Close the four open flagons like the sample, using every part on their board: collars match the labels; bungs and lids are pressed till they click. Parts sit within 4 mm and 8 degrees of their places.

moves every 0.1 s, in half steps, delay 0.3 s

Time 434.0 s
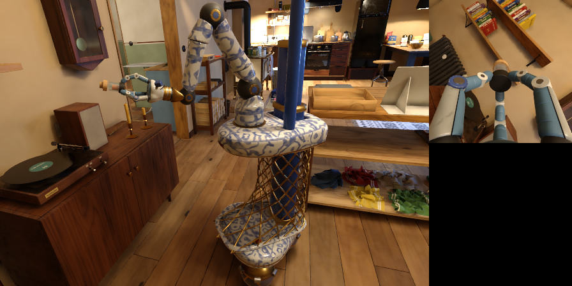C524 R410546489409474466482452586033t500476646i520512646m477512646e498487521

B501493510
B501494509
B500495507
B500496505
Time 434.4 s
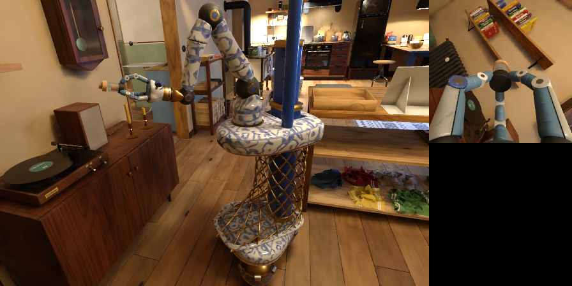C524 R410546487411474463479452585033t500476646i520512646m477512646e497487522

B500497503
hold
B501499502
B501498503
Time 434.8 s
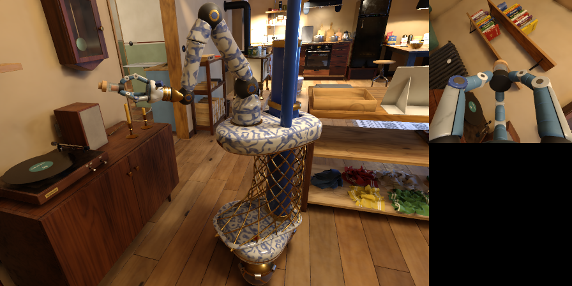C524 R410546486411474462477452585033t500476646i520512646m477512646e496487523

B500496505
B500495507
B501493510
B501492511
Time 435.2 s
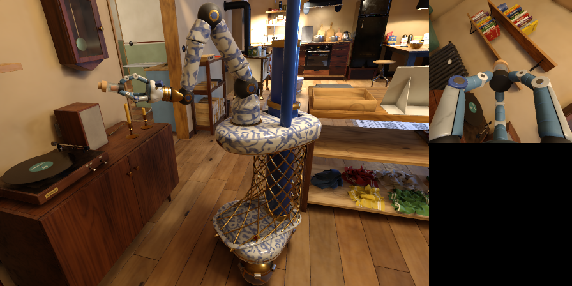C524 R410546486412474461477452585033t500476646i520512646m477512646e496487523

B501491512
Rt499516493m520489491 B501490513
B502490514
B502490514
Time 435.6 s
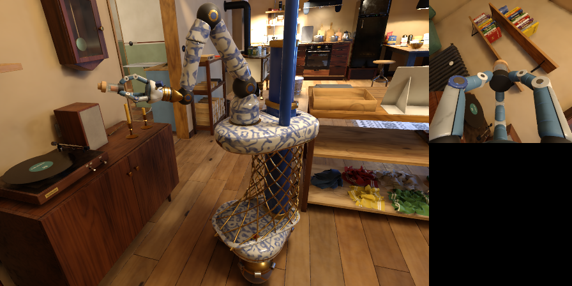C524 R410546484413474458474452584033t500476646i520512646m477512646e495487524

B501490514
B501489514
B501490513
B501491513
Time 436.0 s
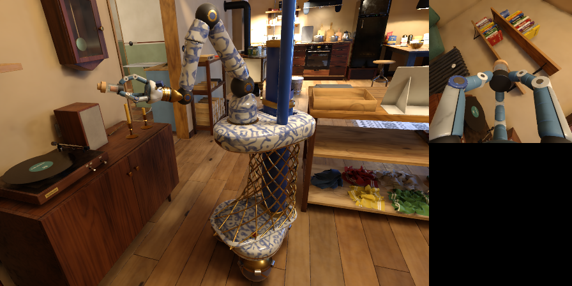C524 R410546483415474455471452583033t500476646i520512645m477512647e493487526

B501492511
B501493510
B501494508
B501495506
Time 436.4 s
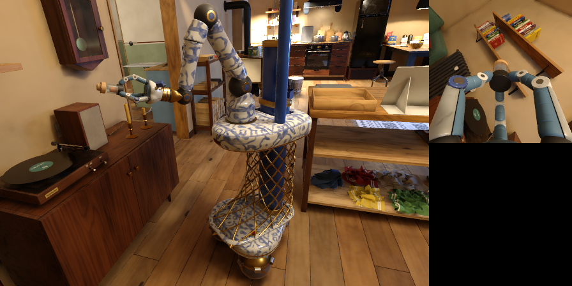C524 R411546481417474451468452581033t500476646i520512645m477512647e492487527

B501497504
hold
B500498502
B500496505
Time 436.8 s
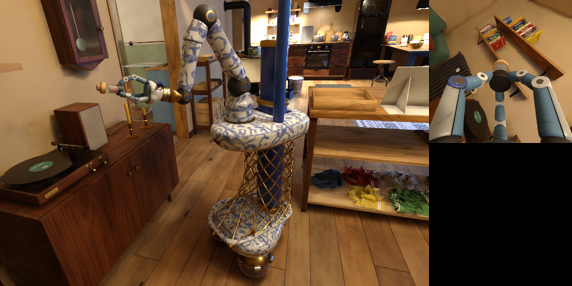C524 R411546480418474450466452581033t500476646i520512645m477512647e491487528

B500494508
B501493510
B501492512
B501492511
